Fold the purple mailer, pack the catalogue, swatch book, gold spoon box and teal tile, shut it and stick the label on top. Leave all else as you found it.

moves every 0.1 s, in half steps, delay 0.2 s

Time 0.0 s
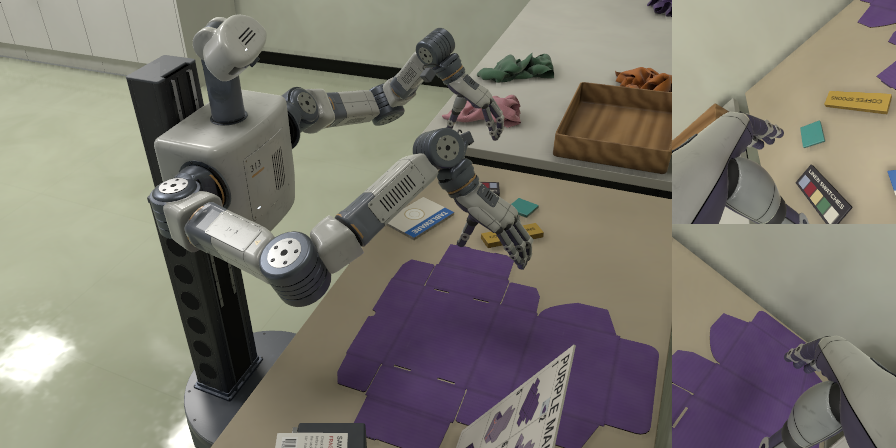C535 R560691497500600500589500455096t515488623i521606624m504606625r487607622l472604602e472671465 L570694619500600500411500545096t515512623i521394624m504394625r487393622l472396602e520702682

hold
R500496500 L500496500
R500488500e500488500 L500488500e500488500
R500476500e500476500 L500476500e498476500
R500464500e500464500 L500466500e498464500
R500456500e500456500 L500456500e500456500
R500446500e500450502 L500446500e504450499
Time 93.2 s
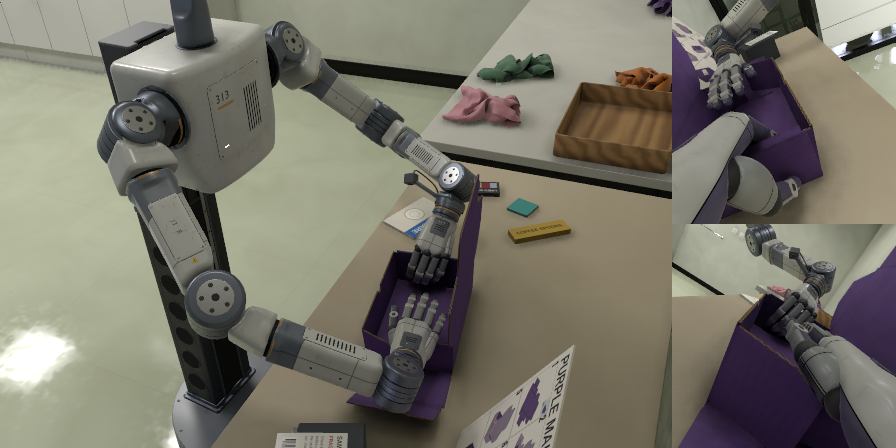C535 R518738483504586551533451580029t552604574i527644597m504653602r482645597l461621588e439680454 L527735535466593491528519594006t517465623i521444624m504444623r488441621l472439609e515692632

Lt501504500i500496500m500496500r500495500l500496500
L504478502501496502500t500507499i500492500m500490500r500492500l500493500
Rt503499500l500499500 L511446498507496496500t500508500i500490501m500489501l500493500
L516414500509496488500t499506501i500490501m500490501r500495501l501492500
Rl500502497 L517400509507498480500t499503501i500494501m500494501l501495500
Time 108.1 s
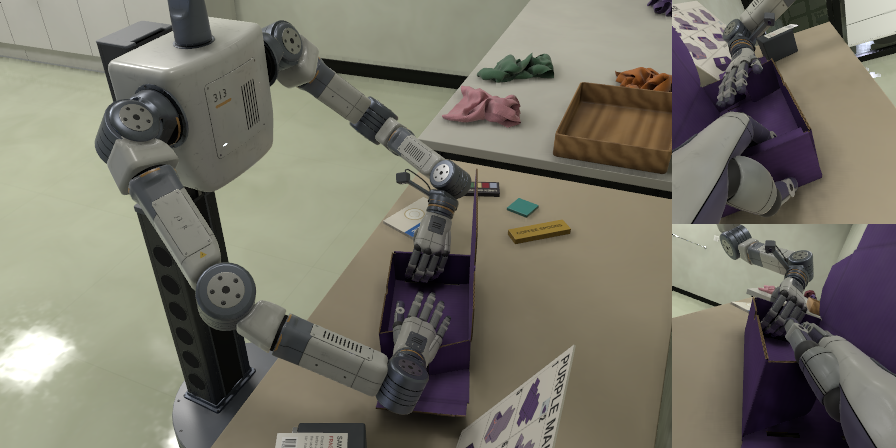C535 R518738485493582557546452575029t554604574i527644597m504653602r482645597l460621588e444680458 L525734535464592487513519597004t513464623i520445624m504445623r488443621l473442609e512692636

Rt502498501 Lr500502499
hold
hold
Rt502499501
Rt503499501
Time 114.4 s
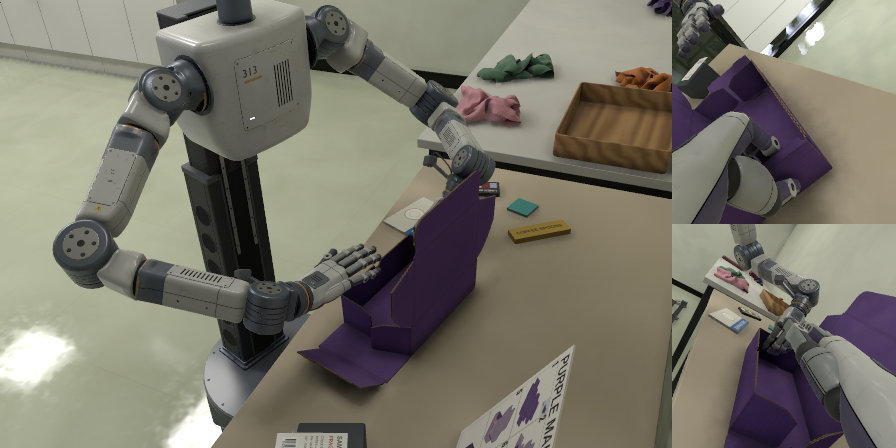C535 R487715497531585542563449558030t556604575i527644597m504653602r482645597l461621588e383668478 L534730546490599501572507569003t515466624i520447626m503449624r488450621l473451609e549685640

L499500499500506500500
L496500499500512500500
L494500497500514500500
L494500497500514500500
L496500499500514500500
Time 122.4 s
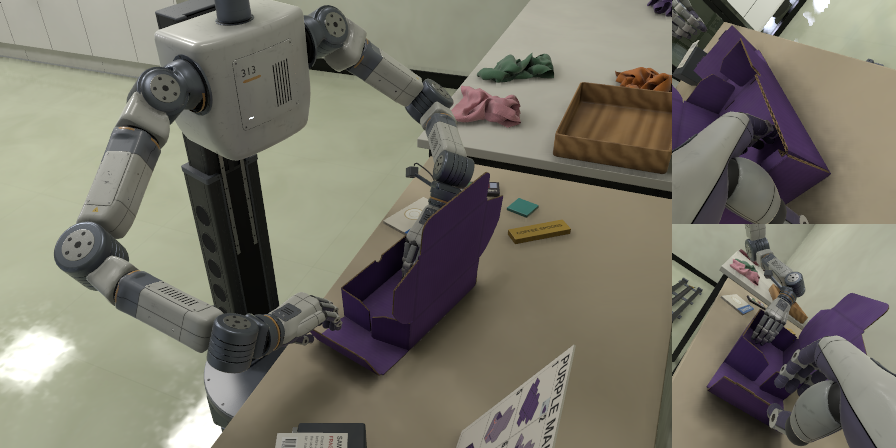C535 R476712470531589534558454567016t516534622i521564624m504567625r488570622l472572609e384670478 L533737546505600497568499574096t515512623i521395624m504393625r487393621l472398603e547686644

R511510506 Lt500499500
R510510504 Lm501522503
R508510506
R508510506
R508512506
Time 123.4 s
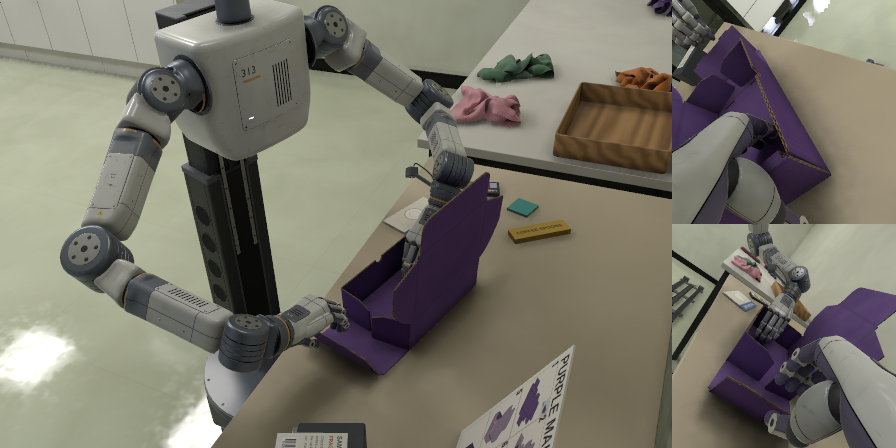C535 R479716474530589534559455567030t515525624i521569625m504569625r488570622l472572609e386672479 L533737546505600497568499573096t515513623i521395624m504393625r487393621l472397603e547686644

R513534510t500503500i500496500
R513534510t500504499m500499499r500495500l501496500
R515534510t502518494i499491497m500496498 Lt500499500m502522504
R514532509t501505499i500497500m500498500
R508522506t502517494i499491497m500494499l500499500 Lt500498500
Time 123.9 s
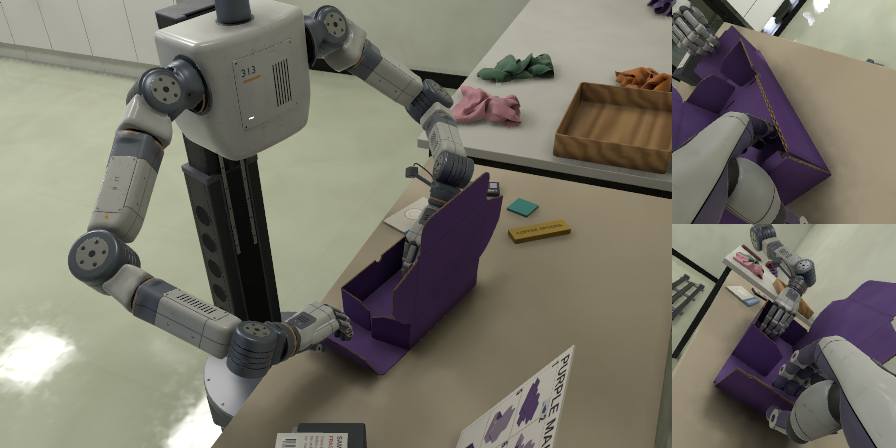C535 R481723476530589534559455567019t515531624i521565625m504565625r488564622l472566610e388676481 L533737546505600497568499574096t515512623i521395624m504393625r487393621l472397603e547686644

Rt503524488i500486495m500491497 Lt500499500m502522503
R504502499t504528485i499483493m500490496 Lt500501500
Rt503525486i499483493m500492497r500496500l500496500e501494496
Rt503523486i499482492 Lt500502500
Rt504524486i500480492m501490497r500495500l500495500
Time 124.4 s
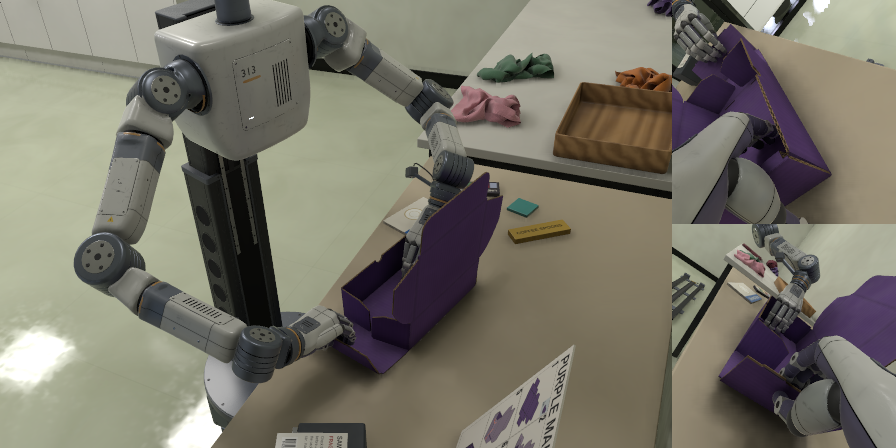C535 R482727478530589534559455567000t517547619i521558623m504559623r488562622l473564610e389678482 L533737546505600497568499574096t515511623i521395624m504394625r487393621l472397603e547686644

Rt504525485i500479491m501489496r500494498l500496500
Rm501489496r501493497l500497499
Rt503528483i496479490m500489495l500497499 Lt500499500
R503502500499500501500
R507490504494500506500r500496499
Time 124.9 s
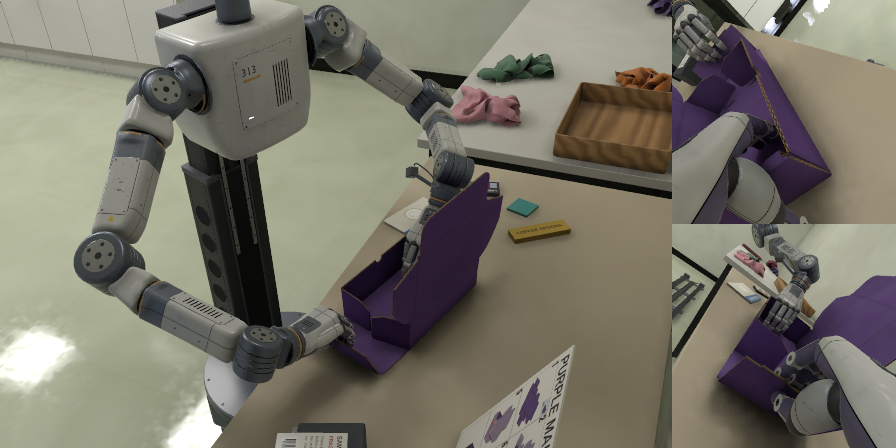C535 R482727478530589534559455567000t518545620i525557624m505558624r488558621l473559609e389677481 L533737546505600497568499574096t515513623i521395624m504393625r487393621l472397603e547686644

R513478507489500511500
R515472510484500515500
R518468513481502515500 Lt500499500
R530456524479502518500
R541446539474502522500 Lt500498500
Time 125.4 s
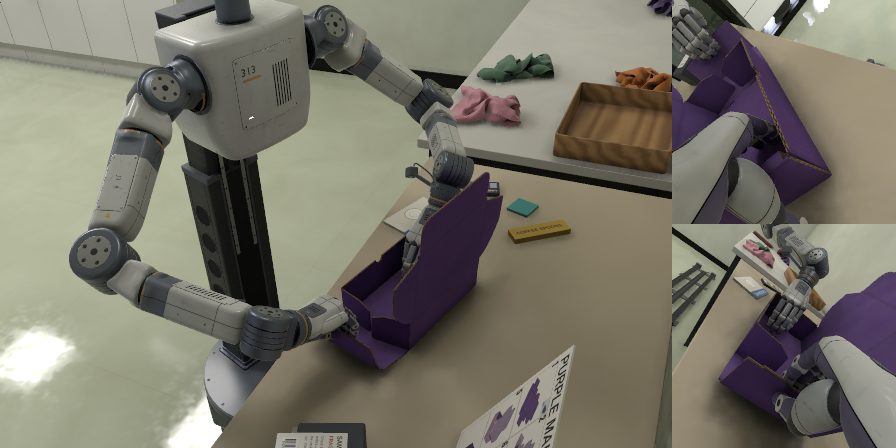C535 R484722480522594526561466572000t516546620i518557624m504558624r487558622l471559609e389674480 L533737546505600497568499574096t515512623i521395624m504394625r487393621l472397603e547686644

R551444548472502525500
R556452554473502524500 Lt500497501m501521503
R556466557476502521500e568478484
R555478556480502517500e571484489
R552488550484502513500i502480491r501495498l503496499e566492496 Lt500499500
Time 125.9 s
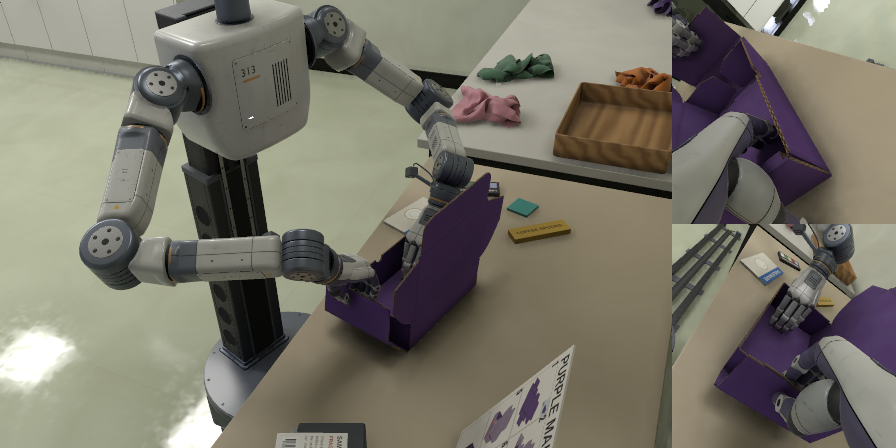C535 R493710491502600503565496576000t516546620i518557624m504557624r487558622l471560609e397667474 L533737546505600497568499574096t515509623i521395624m504394625r487393621l472397603e547686644

R545496543489502508500t503522488i502484493m501492496r500496499l502497499e557498500
R528500523t501508497i501495498m500497499r500499500l501498500
R508502500t500499500i500501500m500501500r500501500l499500500
R486494474511502492500t500497500i499503500m500503500r500503500l499502500
R469486455520500483500t500495500i499505500m500505500r500505499l499505500
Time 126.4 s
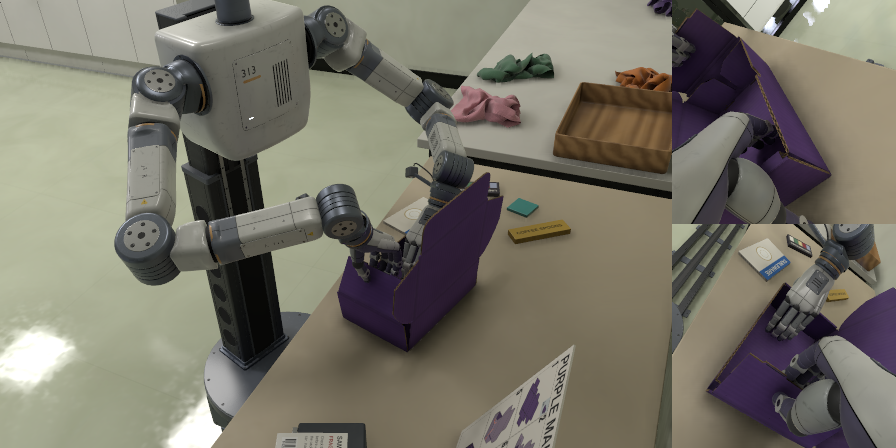C535 R502707500493599492565511575000t516545620i519557624m504558625r487559622l472562610e412664473 L533737546505600497568499574096t515508623i521395624m504394625r487393621l472397603e547687644

R455484440524500479500t499478502i500519500m500517500r500514499l500514499 Lm502521503
R450488435526500478500t499469503i501523501m500518501r500518500l500519499
R447494432526500478500t499474503i502517501m500517501
R448498430526500480500t500486501m500510500r500511500l501510499
R448504430526500480500
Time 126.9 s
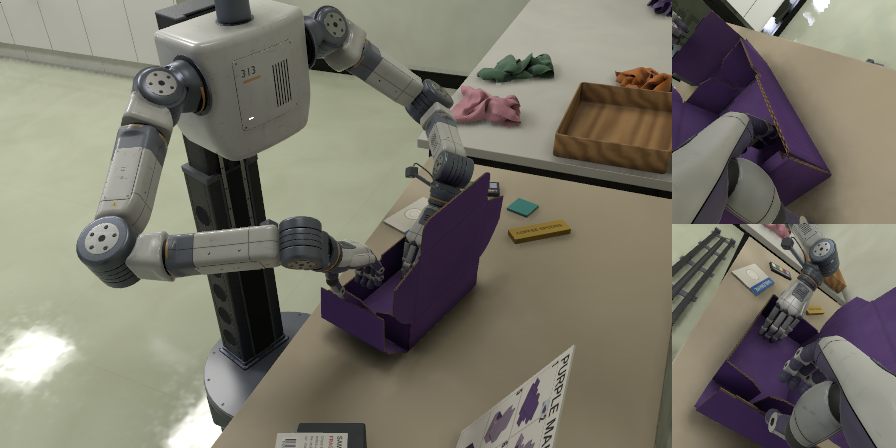C535 R492703488510599510565486575041t515520623i519578625m504575625r487575622l471578610e397665473 L533737546505600497568499574096t515508623i521395624m504394625r487393621l472397603e547687644

R450508432526500480500t500499500i501501500l501502500
R457514442524500482500e473506510
R468516453521500482500 Lm502520503
R486512474514500489500
R497506491
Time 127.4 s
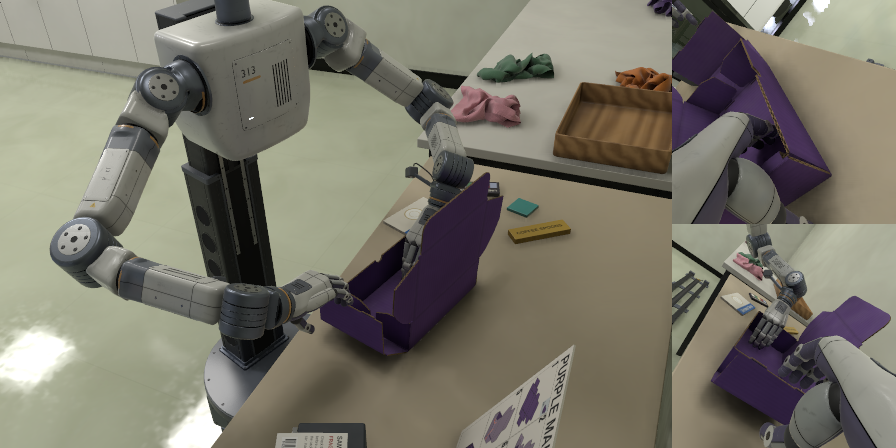C535 R479704473528591531559458569055t515512624i521582625m503582625r487582622l472585609e384666476 L533737546505600497568499574096t515508623i521395624m504394625r487393621l472397603e547687644

hold
hold
hold
Lt501500500
Lm501520503
hold
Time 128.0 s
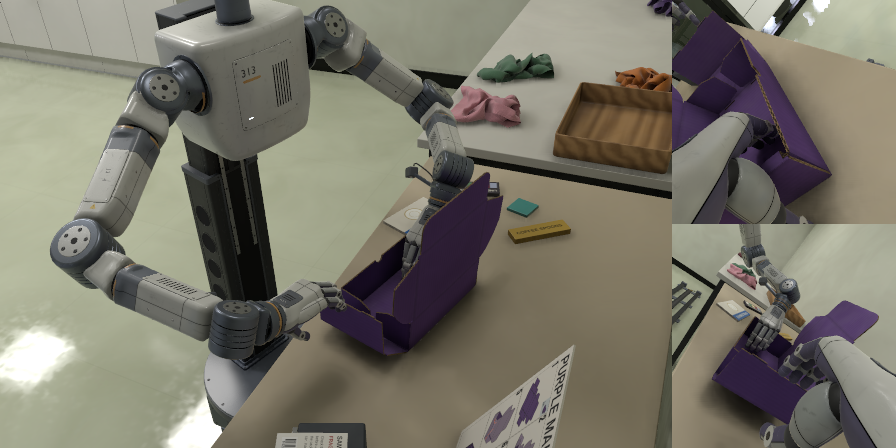C535 R477705471531588535558453567055t515512624i521582625m503582625r487582622l472585609e384667477 L533737546505600497568499574096t516508623i521395624m504394625r487393621l472397603e547687644

hold
hold
hold
hold
Lt499499500
hold
hold
hold
Lt500501500
hold
hold
hold
Lt500499500
hold
hold
hold
hold
hold
hold
Lm502520503
Lt501500500
hold
hold
hold
hold
hold
hold
Lt499500500
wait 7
R504508499t500499500i500501500r500501500
R503532497501500499500t500497500i500503500m501503500r500503500l500502500
R501560499504500496500
R507580504506500497500
R513586513506500497500l500501500 Lm501520504
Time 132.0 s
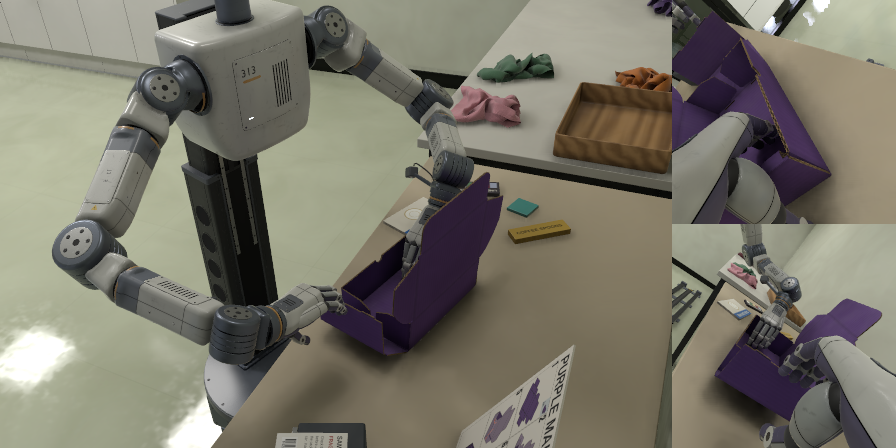C535 R477709471531588536557452567058t515511624i521583625m504583625r487584622l472586609e384668478 L533737546505600497568499574096t515508623i521395624m504393625r487393621l472397603e547687644

R515576516504500496500
R517558517506500494500
R528532526514500489500e523526514 Lt500501501
R539512537521500482500e525530517 Lt500503500
R545504546526500478500e528536523 Lt500504500
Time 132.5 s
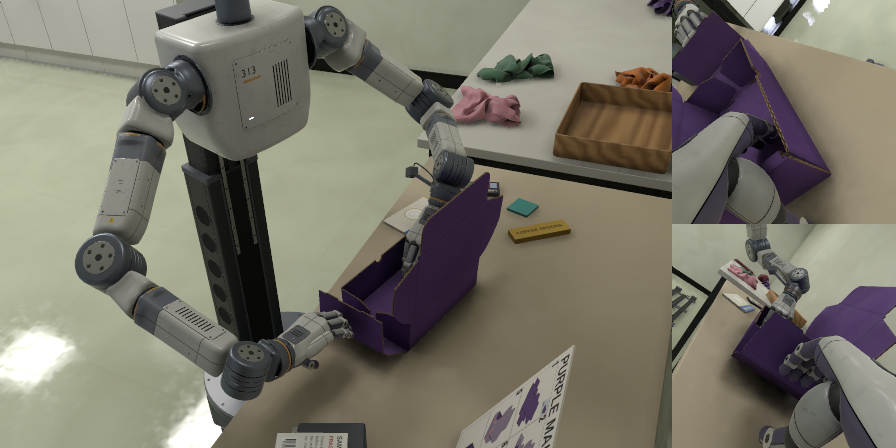C535 R480726475536584541555445564061t515509624i521585625m504585625r487585622l472588609e389678482 L533737546505600497568499574096t515508623i521395624m504393625r487393621l472397603e547687644

R546502547528500478500
R546504547528500478500 Lt500502499m502521503
R546506547526500478500
R538492541516500487500m499499501
R529476530506500497500m499498501
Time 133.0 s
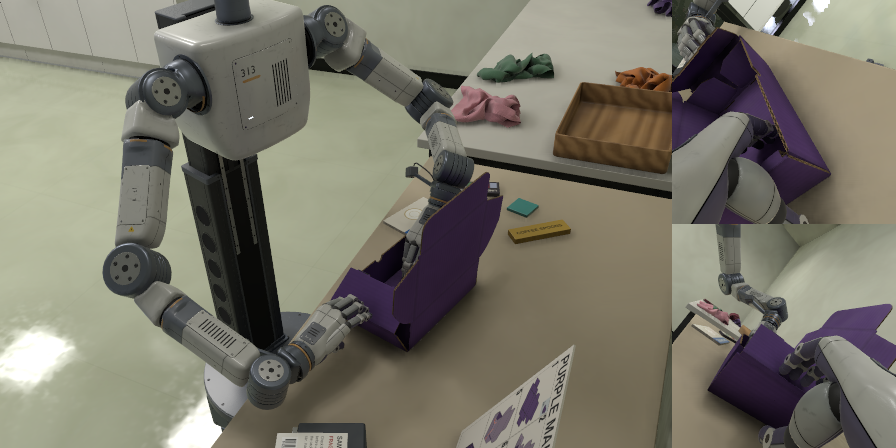C535 R491725488551562559540422547062t515509624i521585625m505587625r487585622l472588609e397688488 L533737546505600497568499574096t515512623i521395624m504393625r487393621l472397603e547686644

R525468523m499498501
R525474523499500501500
R529480527493500507500e493490490 Lt500500501
R531486531486500514500t500502500i500499500m500499500r500499500l500498500e492482483
R527496524477500520500t500501500i500498500 Lm501520503
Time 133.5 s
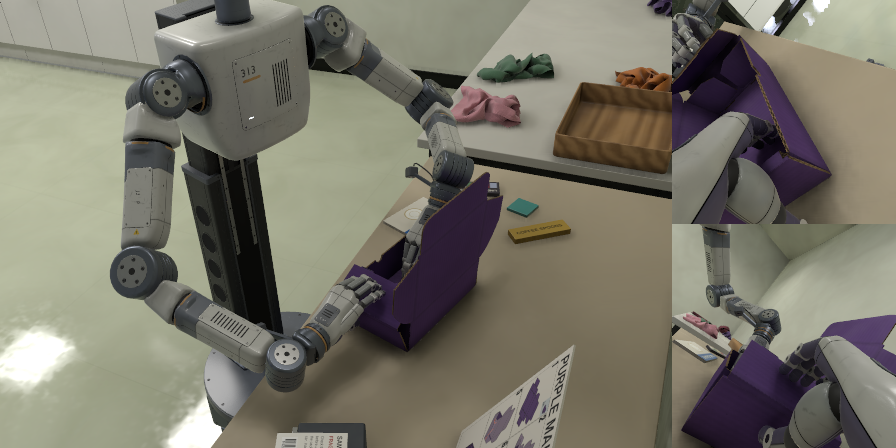C535 R498719496553558561538419544061t515509624i521585625m503584626r487585622l472588609e399691491 L533737546505600497568499574096t515513622i521395624m504394625r487393621l472397603e547686644

R518504516473500524500i500499500r500496500l500496500
R515510510470500527500t501509500i500496500m501497499r500494500l500495500 Lt500499500
R511510509472500525500
R508508503481500515500t501508500i500496500r500496500l500497500 Lt500499500
Rt500507500i500497500m500496500r500497500l500497500 Lt500499500
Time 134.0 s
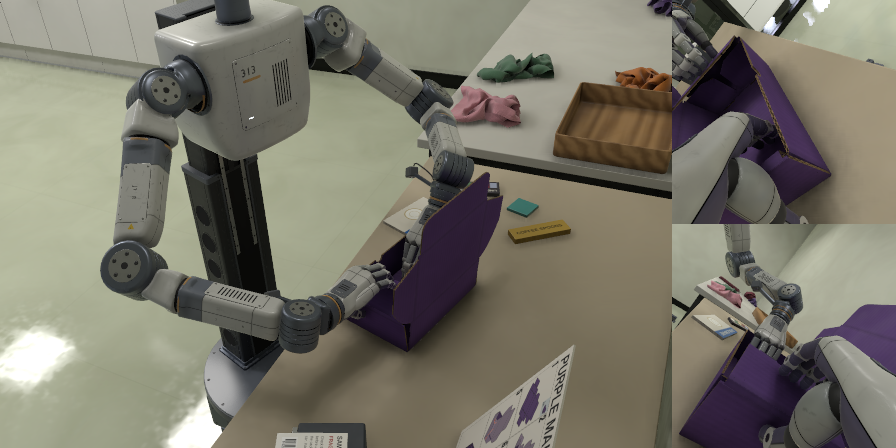C535 R502720501540580546552439560056t515512624i521582625m504583625r487581622l472582609e398685485 L533737546505600497568499574096t515513623i521395624m504393625r487393621l472397603e547686644

R504504499499500501500i500497500r500497500l500497500
Rt500506500i500497500m500496500r500497500l500497500
Rt500506499i500496500m500496500r500497500l500497500
Rm500496500r500497500l500497500 Lt500499500
Rr500497500l500497500
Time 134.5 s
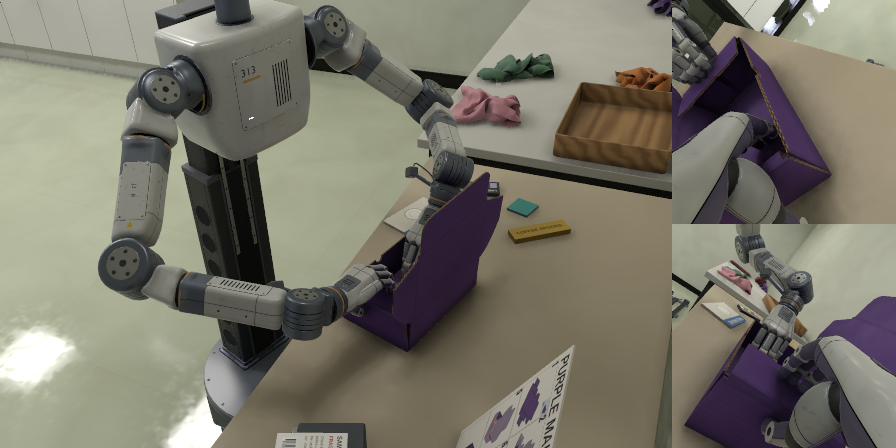C535 R502720501536584541554446564048t515516624i521578625m504580625r487576622l472578609e398682483 L533737546505600497568499574096t515511623i521395624m504394625r487393621l472397603e547686644

R506502500t500503500m500497500r500497500l500497500 Lt500498500
R504502501t500502500m500498500 Lt500497500
Rt500501500
Ri500501500
R506502500t501501500
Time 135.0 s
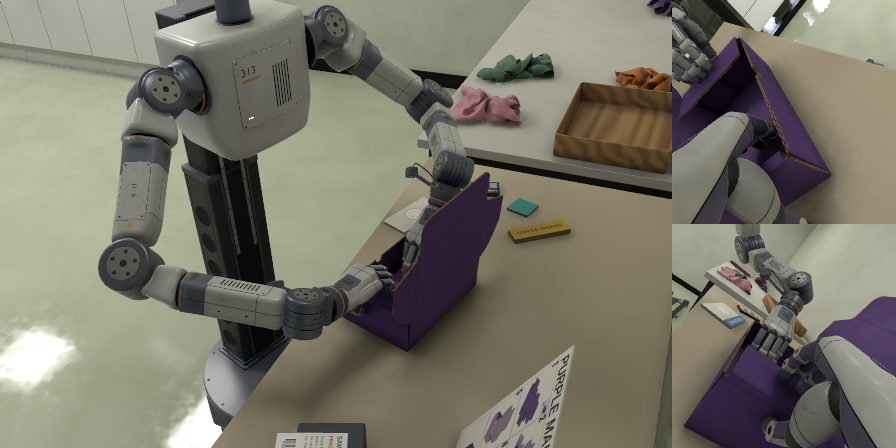C535 R502720501536584541554446564044t515518624i521576625m504577625r487572622l473574609e398682483 L533737546505600497568499574096t515508623i521395624m504394625r487393621l472397603e547686644

hold
Rt501501500 Lm502520503
hold
Rt500501500
hold
hold
hold
Rt501501500
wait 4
R503504500499500504500 Lt501500501
R501508504489500511500
R500512508477500520500t500499500m500501500 Lt501500500
R499516510477500522500t500498500i500501500m500502500r500502500l500502500e504470479
R500518508484500521500t500501500i500499500m500499500r500499500l500499500
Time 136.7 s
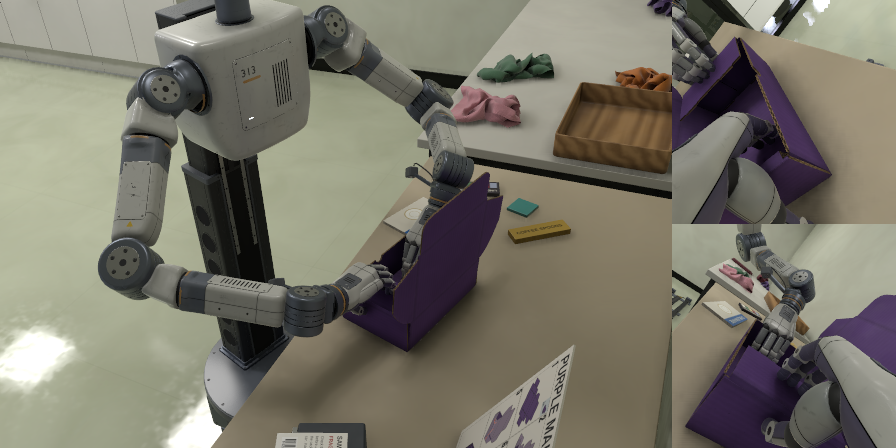C535 R502721501533586538556449566045t515517624i521577625m504577625r487571622l473574609e398681483 L533737546505600497568499574096t516508623i521395624m504394625r487393621l472397603e547686644

R499518507487500518500t500501500r500499500l500499500 Lm501520504
R500518506487500518500t500505500i500496500m500495500r500499500l500501500
R497518506489500517500t500509499i500496500m500498500 Lt499500500
R496518504490500515500r500499500l500499500 Lt499502501
R494518506491498517500t501508499i500497499m500498499l500497500 Lt499504500
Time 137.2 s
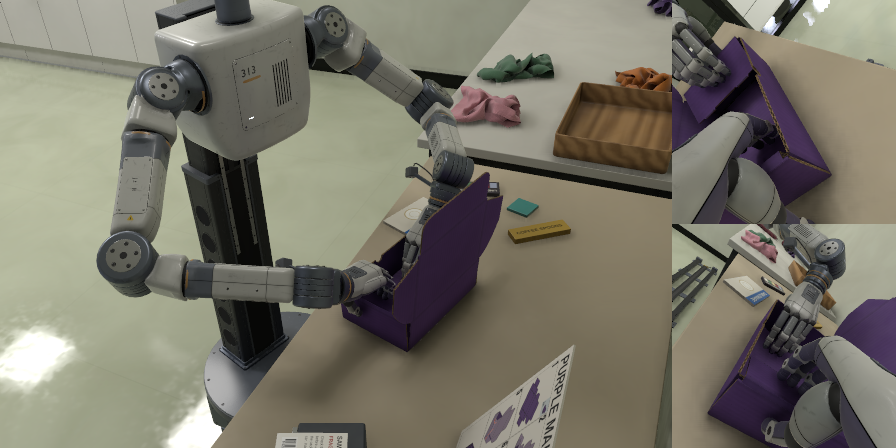C535 R500724503517596524563471572044t515517624i521576625m504576625r487572622l473573609e400676479 L533737546505600497568499574096t516508623i521395624m504393625r487393621l472397603e547686644

R494518506491498517500i500496499m500497499r500498500l500496500
R494524506489498517500 Lt500502499
R496530504489498517500i500497500r501497499l500498500 Lm502520503
R499532504489498517500t501502500
R499532504489500517500t500503499i500498500m500499500r500499500l500498500 Lm502521503
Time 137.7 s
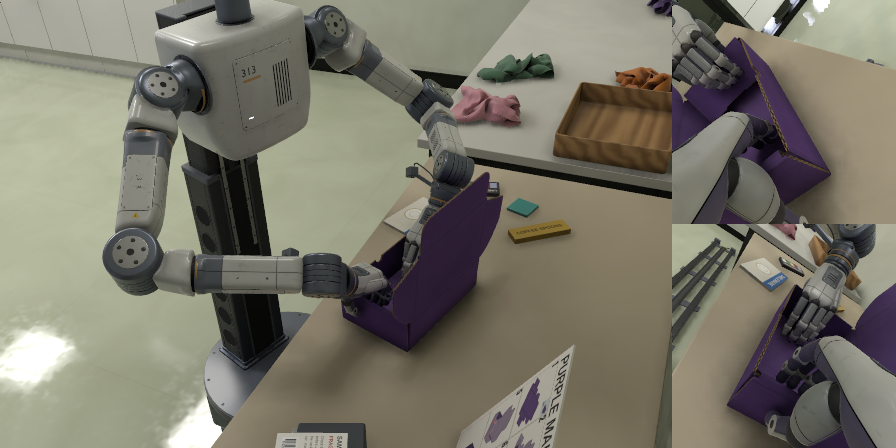C535 R498729505503599514565487575032t515525623i521571625m504573624r487571622l473571609e403674477 L533737546505600497568499574096t515512623i521395624m504393625r487393621l472397603e547686644

R500522500491500511500t500504500i500497500m500498501
R499510496t500505499m500498500
R499506493t500505499i500496499m500497500r500499500l500499500
R499506493t500506499i500494499m500496499r500498500l500498500
R500506492t501506499i500493499r501497499
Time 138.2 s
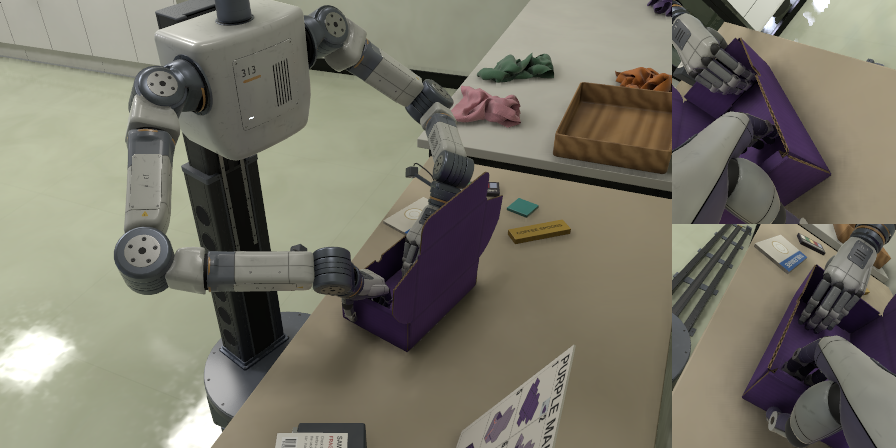C535 R496734506492600507565500576027t515529623i521570625m504571625r487570621l473569609e407673477 L533737546505600497568499574096t515512622i521395624m504393625r487393621l472397603e547686644

R500504492t501506499i500492499m500496499
R499504490t501507498i500491498m500495499r500497499l500499500
Rt500508498i500490498m500494499l500498500
R500504492t500508498
Rt500509498i500489498m500493499r500496499 Lm501521503
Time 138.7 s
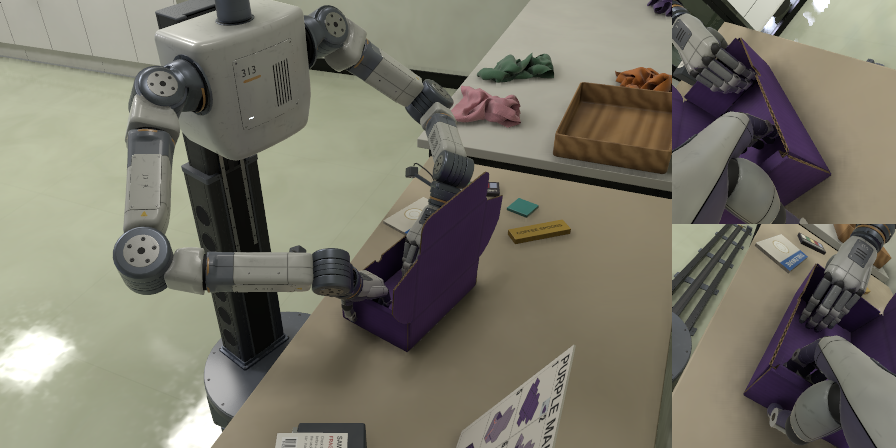C535 R496734505492599507565500576022t516533623i521569625m504570625r488569621l473567609e407673477 L533737546505600497568499574096t515512622i521395624m504393625r487393621l472397603e547686644

Rt501510497i500488497m500493498l500499500
R500504494t501511497i499487497m500492498l500498500
Rt501512496i499487496r501497500
Rt501513496i499486496m501492497r501497500
Rt501514495i500486496m501492497r501496499l500498500
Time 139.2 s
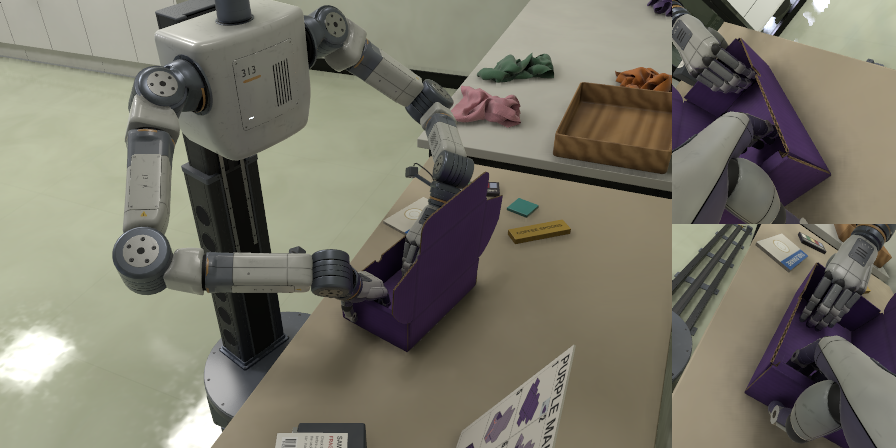C535 R495735505492599507565500576017t516535622i521566625m504568625r487567621l473565609e407673477 L533737546505600497568499574096t515512622i521395624m504393625r487393621l472397603e547686644

Rt501515495i500485496m501491497r500496499
Rt501516495r500496499
Rt502517494i499485495m500491497
Rt502518493i499484494r500496499l500498500
Rt502519492i499483494m500490496 Lm502521503
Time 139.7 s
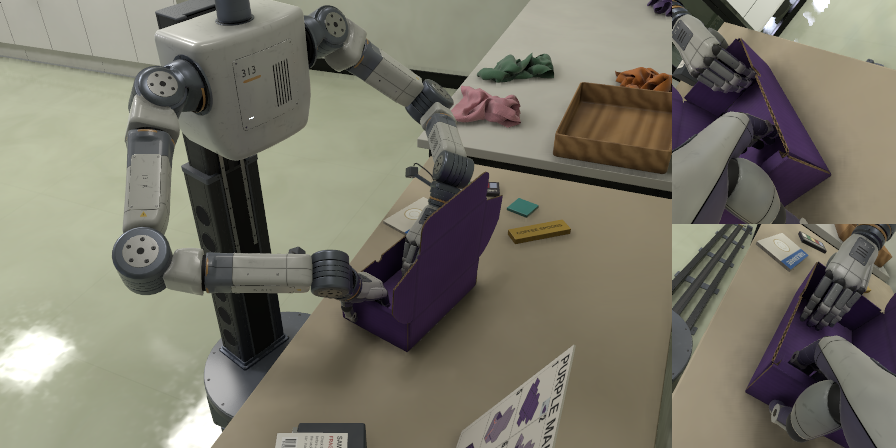C535 R495735504492599506565500576013t516537622i521564625m504565625r488565621l473564609e406673477 L533737546505600497568499574096t515512622i521395624m504394625r487393621l472397603e547686644

hold
Rt502521492i500482494r500496499l501498499
hold
Rt502523490i499481493m500489495r501495499
Rt502524489i499480492l500499500
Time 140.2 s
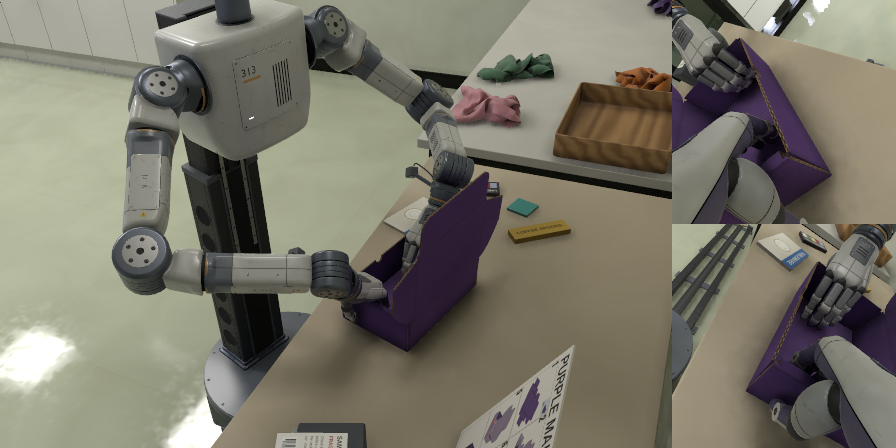C535 R495735504492599506565500576011t516538622i521563625m504564625r488564621l473563609e406673477 L533737546505600497568499574096t515512622i521395624m504394625r487393621l472397603e547686644

Lt499499500
Rt503526488i499479492m501488495r500495498
Lt500498500
Rt503527487i499479491r500495498l500498500 Lt500498500
Lt501497500
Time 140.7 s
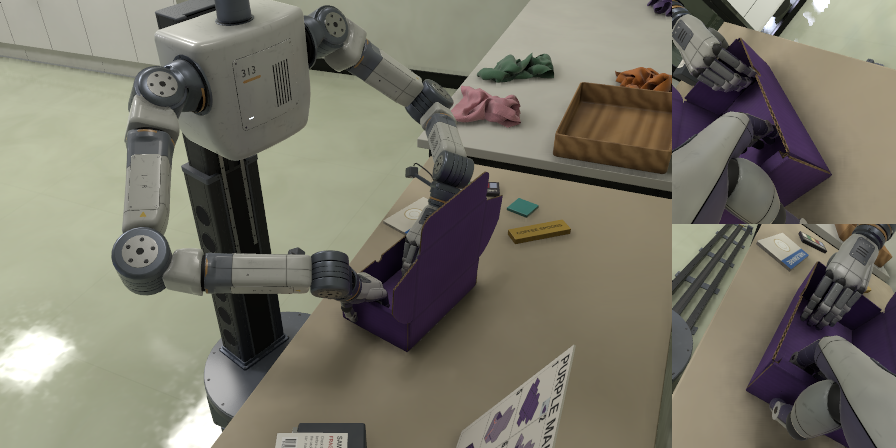C535 R495735504492599506565500576009t516539622i521562625m503563625r488563621l473562609e406673477 L533737546505600497568499574096t515512622i521395624m504394625r487393621l472397603e547686644

Rt504529486i500478491m501488495 Lt500497501
Lm501520503
Rt504530484i498477490m501488494r500495499l500497499
hold
Lt501500500
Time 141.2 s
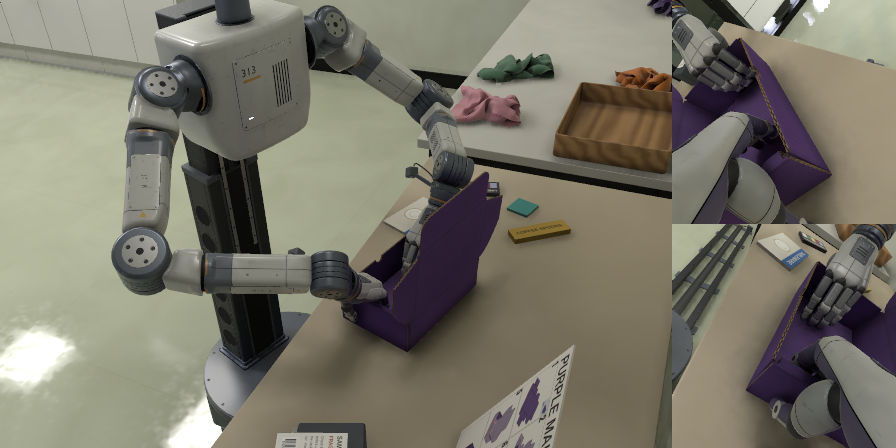C535 R495735504492599506565500576008t516539622i520561625m504562625r488562621l473561609e406673477 L533737546505600497568499574096t515508623i521395624m504394625r487393621l472397603e547686644

Rt504530484i501477489m500488494r501494498 Lt501500500
hold
hold
hold
hold
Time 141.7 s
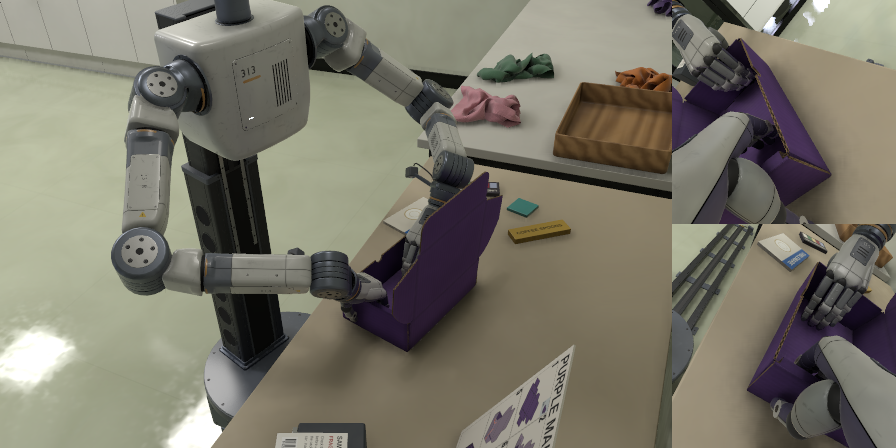C535 R495735504492599507565500576006t515540622i516560624m504560624r488561621l472560609e406673477 L533737546505600497568499574096t516508623i521395624m504394625r487393621l472397603e547686644

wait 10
Lm502520504
hold
hold
hold
Lt499502500m502520503
Rt504529485i503477490l500499500 Lt499504500
Lt499504500
R506500497 Lt500503499
R504498499t502529485i498482492l500498500 Lm501520503
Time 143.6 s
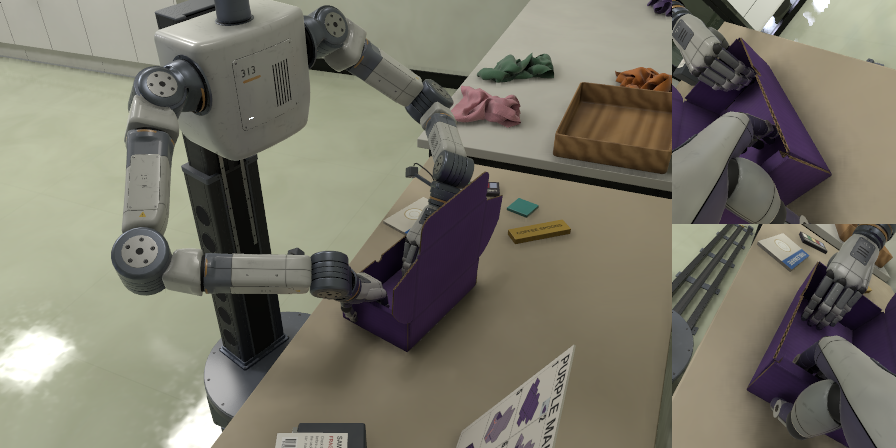C535 R495735504492599506565500576005t516540622i521559625m504560624r488560621l472560609e406673477 L533737546505600497568499574096t515511623i521395624m504393625r487393621l472397603e547686644

hold
R501500499 Lt500498501
R503502500
Lt500497501
Lm501521503
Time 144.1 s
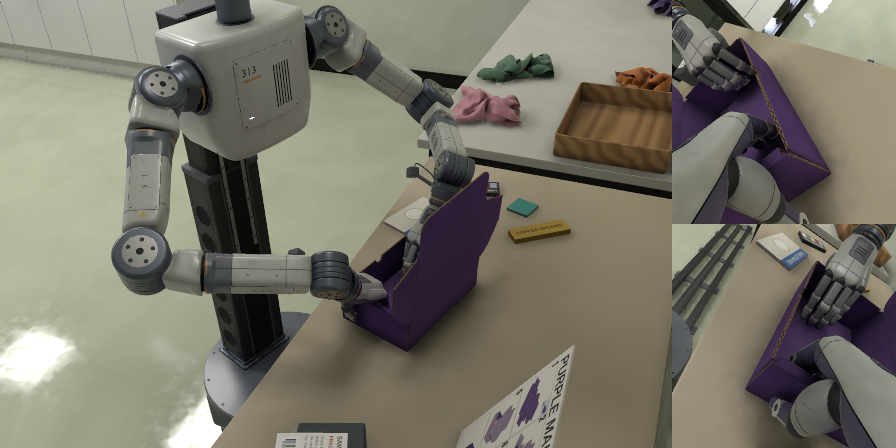C535 R495735504492599506565500576004t517540622i524558625m505559624r488559620l472559609e406673477 L533737546505600497568499573096t515514622i521395624m504392625r487393621l472397603e547686645

Lm501521503
Rt501529485i496482491l502499500
hold
R504502499504500501500t501527487m500492496r500496499
R504502496516502504500t501524489i500483492l501498499
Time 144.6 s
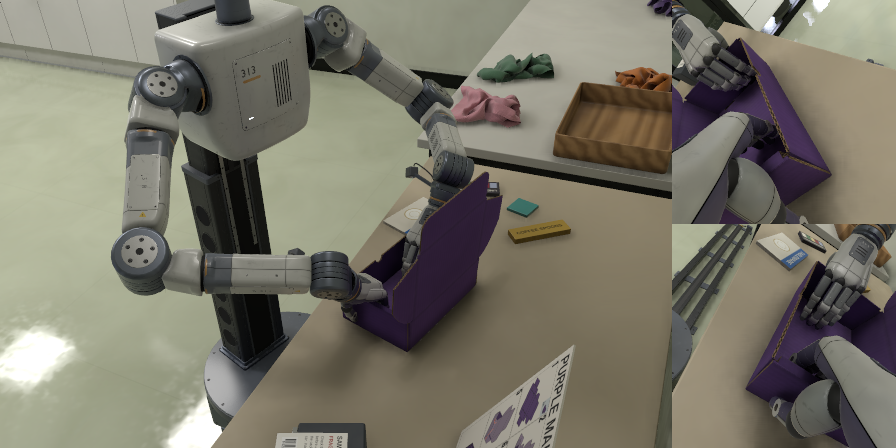C535 R495735504492599506565500576004t516540622i521558624m505559624r488559620l473559609e406673477 L533737546505600497568499574096t515511623i521395624m504394625r487393621l472397603e547686644

R506502494525504509500t501522490m500493496r500497499
R507502493532506510500t501520491i501484493m500494497e518508504 Lt500501500m501521504
R507504493534506509500t501520491i501486493l499499500
R507504493532506510500t501520491i501487494
R507508496530506510500i500488495m500496498r500498500l498499500 Lt500499500
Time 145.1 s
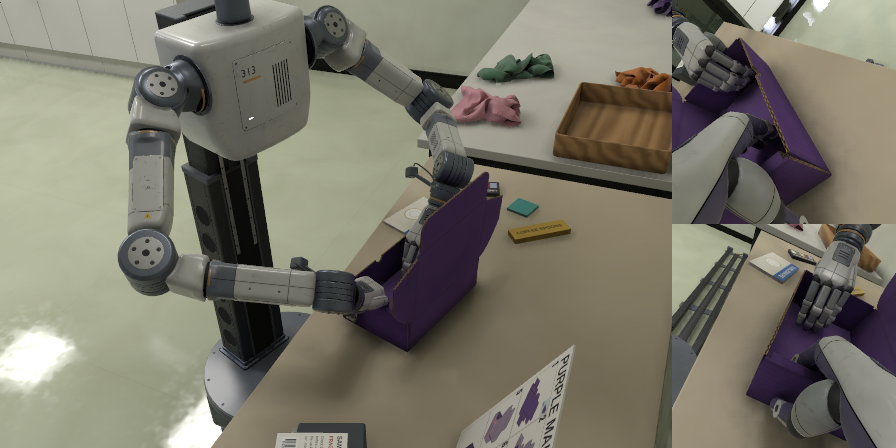C535 R495735504487596525567490573004t515539622i520558624m504559623r488559620l474559609e409675478 L533737546505600497568499574096t515512623i521395624m504393625r487393621l472397603e547687644

R504518496523506509500i499491496r500499500
R503532494513506507500t504525489i499493497m500499499 Lt500499500m502522503
R501542496t506527488i499492497m500499500 Lm503522503
R500550497t505527488
Lt500501500m504522503
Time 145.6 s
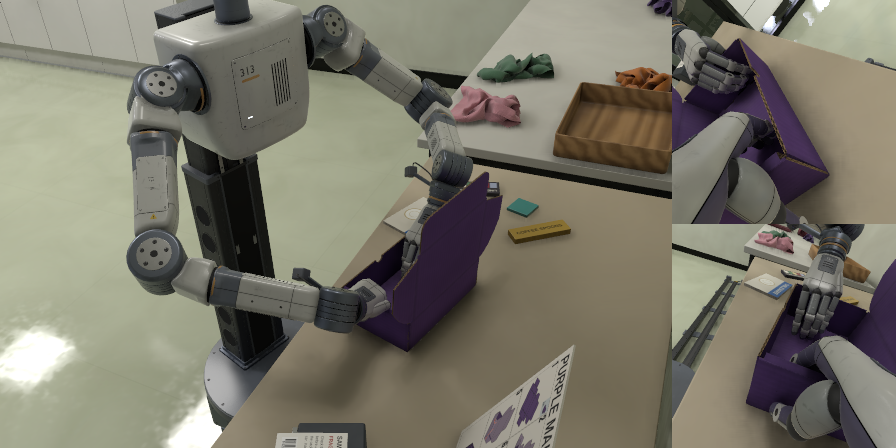C535 R495734505487592537567481572005t514535623i521555623m504556622r488557620l473559609e412677480 L533737547506600497568498574096t515512623i521395624m502393625r487393621l472397603e547687644

hold
R501546499t503525489
Lm504522503
Lm505522503
Lt500499501
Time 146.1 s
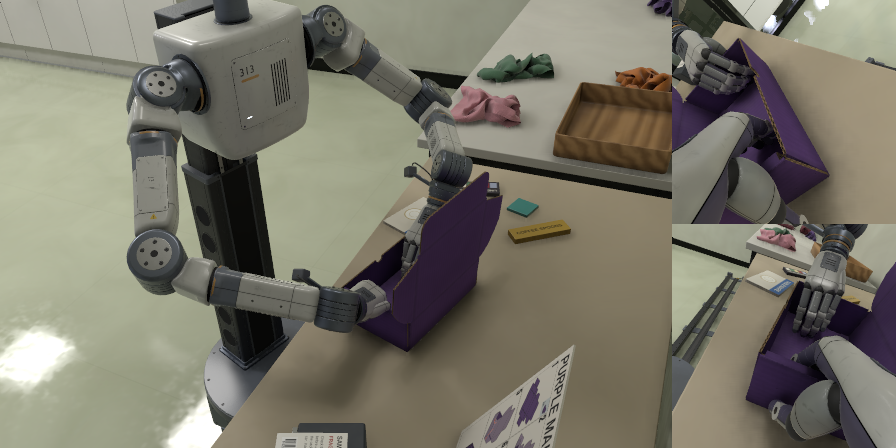C535 R495735504487593535567482572005t516537623i521556623m504557623r488557620l473559609e412677480 L533737547506600497567498574096t515513623i521395624m502393625r487393621l472397603e547687644

R501532499t504533482i499486493m501496498r500498500l500498500
R503504497t505535481i499485493
R507488496t502521492i499492497m500498499r500499500l500499500 Lm505523503
R507482496t501502500i500499500m499500500r500500499l500501500 Lt500499500m504523502
R507472496510508504500t502498500i500502500m499502500r500503500l499503500
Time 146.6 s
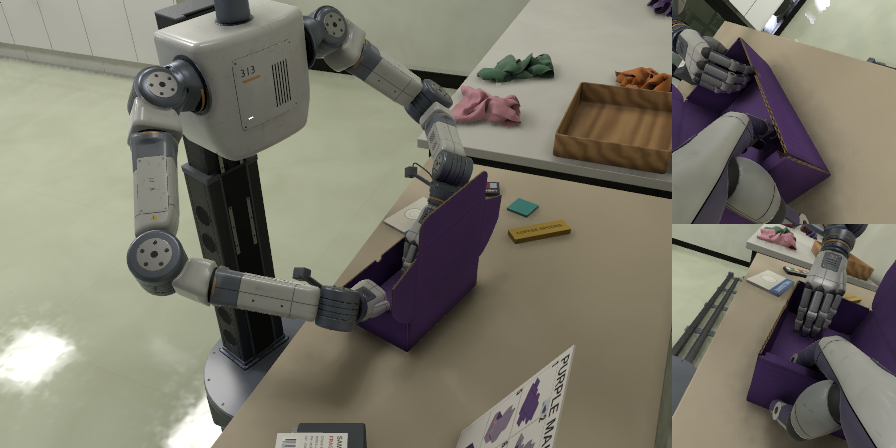C535 R495734504485592536567483572004t514537622i521556623m505557623r488557621l473559609e412677480 L533737546506600496567499574096t515512623i521395624m504393625r487393621l472397603e547687644

R509458494499506499500t502497499i500504500m500504500r500505500l499505500
R509454497489502494500t501493500i500509501m500509501r500509501l500509500e486470483
R507454499485498493500t500491501i500510501m500509502r500509501l500509500 Lm502522503
R503446494482498493500m500507502l500507500
R499424484477498489500t500496501i500504501m500504501r500504501l499504500 Lm501522503
